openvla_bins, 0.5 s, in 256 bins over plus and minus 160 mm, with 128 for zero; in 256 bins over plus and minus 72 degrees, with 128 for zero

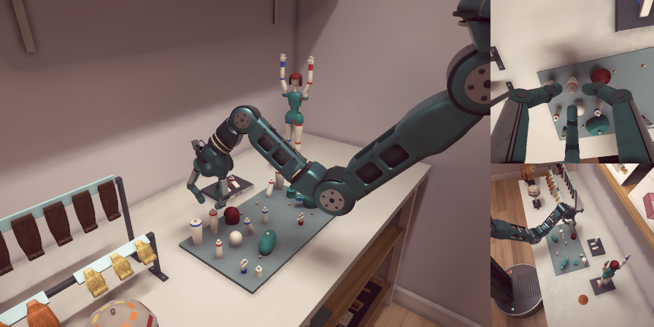R -88 93 902, -8 85 51, 99 1 14, 37, tips 0 -27 152, 23 13 152, -24 14 153. Base. Camera 596, -2 -90 -44

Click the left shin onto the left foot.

128 139 132 128 128 128 72 128 125 128 129 128 128 127 128 128 128 128 128
